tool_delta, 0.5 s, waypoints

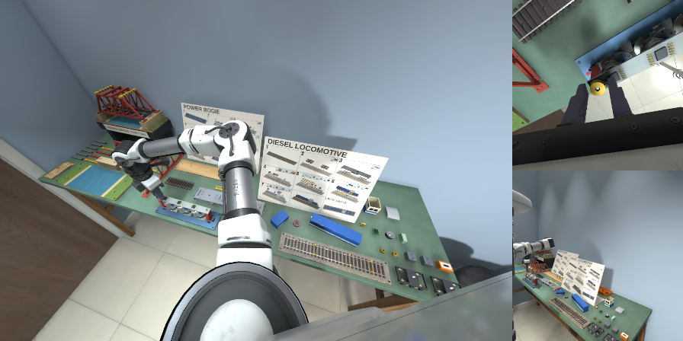R -399 577 401, 0 100 0, 84 0 -55, 30. Base. Camera 674, 0 73 68, 100 0 0

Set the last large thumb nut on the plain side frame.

R506520464500500484500 B500500500
